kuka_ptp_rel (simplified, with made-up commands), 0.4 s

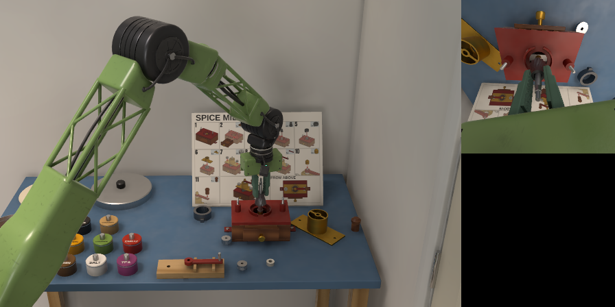R joints 5 40 93 0 46 -61, 903 -78 119, 0 0 -100, -83 56 0, 21. Torso joints 565. Base. Camera -285 -900 1002, 70 55 -46, 61 -79 -1

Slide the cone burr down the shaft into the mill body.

PTP_REL {A1 0.01, A2 0.51, A3 0.29, A4 0.01, A5 -0.78, A6 -0.01}
GRIP(0.0)
